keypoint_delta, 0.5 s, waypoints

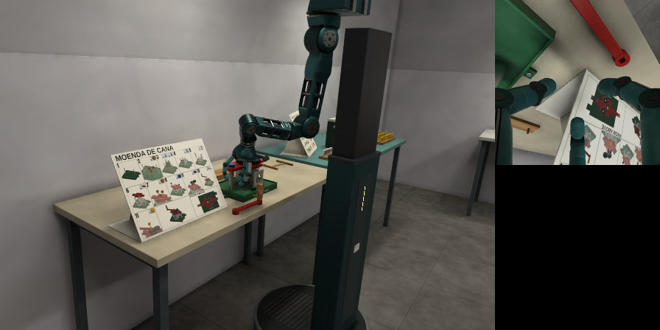R -27 462 1434, -29 95 -9, -35 -19 -92, 56, tips 0 -37 152, 31 18 152, -32 18 152. Base. Camera 576, 1 27 96, 100 -4 0

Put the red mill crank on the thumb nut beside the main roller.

R487543428539508470467491519t500500500i500500500m500500500 B500500500
